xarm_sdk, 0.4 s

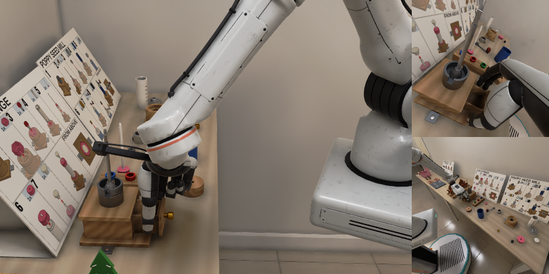R 502 275 53, 13 4 -99, 38 -93 1, 79, tips 21 16 177, 34 116 178, 9 116 178, -14 56 91, -30 55 84. Base. Camera 105 914 606, 35 -82 -45, -91 -40 2
arm.set_servo_cartesian([502.0, 275.1, 52.8, 179.3, -8.1, 22.4])
arm.set_gripper_position(490)
arm.move_thumb(21.3, 16.1, 176.6)
arm.move_index(33.5, 115.9, 178.2)
arm.move_middle(9.0, 116.0, 177.9)
arm.move_ring(-13.7, 55.8, 91.5)
arm.move_little(-30.1, 55.2, 83.7)
base.move(0.0, 0.0, 0.0)

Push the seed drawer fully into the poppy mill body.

arm.set_servo_cartesian([459.7, 260.3, 54.8, 179.7, -9.2, 22.9])
arm.set_gripper_position(485)
arm.move_thumb(21.4, 16.2, 176.6)
arm.move_index(33.5, 116.2, 178.2)
arm.move_middle(9.0, 116.2, 177.9)
arm.move_ring(-13.7, 56.9, 92.8)
arm.move_little(-29.7, 55.1, 84.0)
